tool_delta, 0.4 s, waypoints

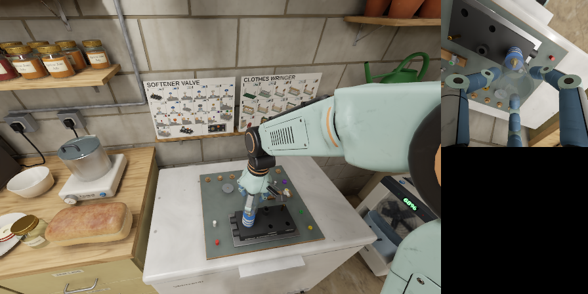R 103 502 338, -1 100 1, -99 -1 -14, 50, tips 0 -32 146, 29 17 146, -28 17 146. Base. Camera 704, 0 63 78, 100 0 0

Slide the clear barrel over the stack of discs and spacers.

R502498526501500499485t500509497i490492497m509495497 B500500500
